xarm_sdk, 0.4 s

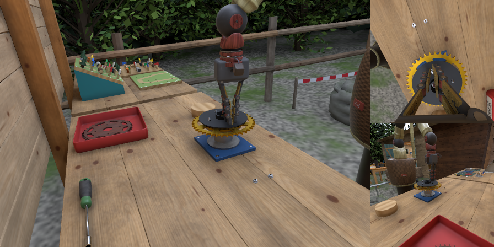R 663 167 126, 0 0 -100, 98 21 0, 9. Base. Camera 715 882 435, 12 -90 -41, -99 -10 -8
arm.set_servo_cartesian([663.4, 166.7, 125.9, 179.7, -0.1, 102.1])
arm.set_gripper_position(56)
base.move(0.0, 0.0, 0.0)

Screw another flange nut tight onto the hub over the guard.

arm.set_servo_cartesian([664.3, 165.2, 125.7, 179.8, 0.0, 101.6])
arm.set_gripper_position(156)
base.move(-0.2, 0.0, 0.0)
